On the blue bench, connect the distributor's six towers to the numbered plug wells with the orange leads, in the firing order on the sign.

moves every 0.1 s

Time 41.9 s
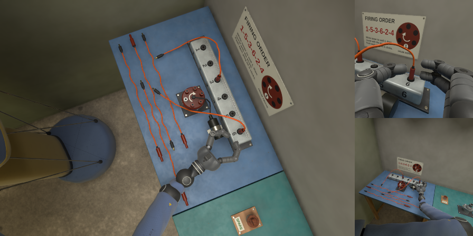C580 R558744272577495564563486423028t500474658i515525660m485524660e449672152

R487484493495490484500e498499497
R484484495495489484500e499498497
R481484497496489485500e499499498
R479486499496489485500e500501500
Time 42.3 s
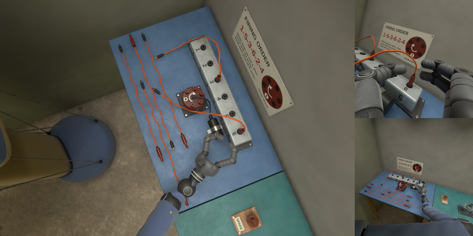C580 R550737270563484576569466436028t500474658i515525660m485524660e448670149

R478487502496489484500
R476489505497489484500
R475489507497490485500
R474491508497490485500
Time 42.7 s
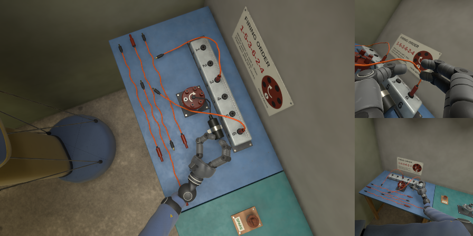C580 R540733272546477585567447449028t500474658i515525660m485524660e447670149

R473491509498489485500
R472491511498489484500
R472492512498489484500e506503510
R472492512498489485500e507502511
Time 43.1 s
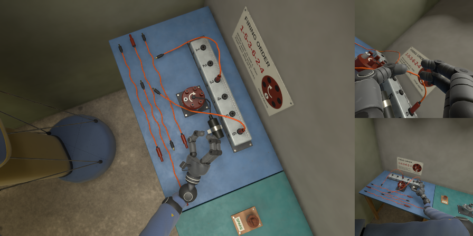C580 R527730277526471592560430462028t500474658i515525660m485524660e449670151

R472493513498489485500e506502510
R472493513498489484500e507502511
R471494514498489484500
R471494515497489485500
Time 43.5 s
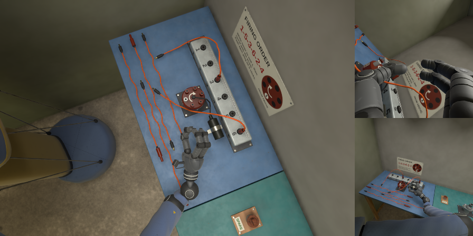C580 R514728282504471596547416473028t500474658i515525660m485524660e452668154

R472494516497489484500
R473494516498490484500
R473495517498489485500e511492512
R474495517497489485500e513487513
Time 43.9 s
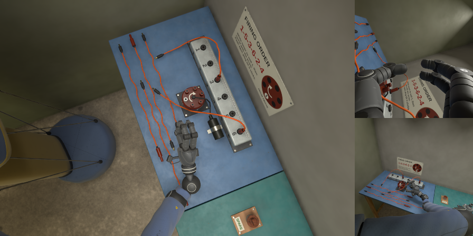C580 R502727289483476596530406482028t500474658i515525660m485524660e455664157

R475495517497489484500e513484512
R476496517496489485500e514482513
R477497518496489485500e516479516
R479497519496489485500e514478514
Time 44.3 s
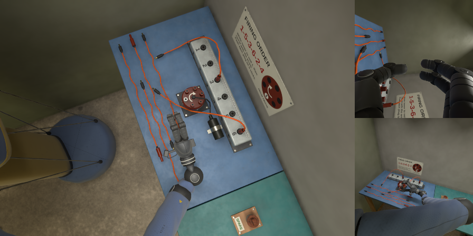C580 R492726296464487592509401489028t500474658i515525660m485524660e462654162

R480497519496489485500e511479511
R481498518496489485500e510479509
R482498519495489485500e511477513
R483499519495488485500e512477516
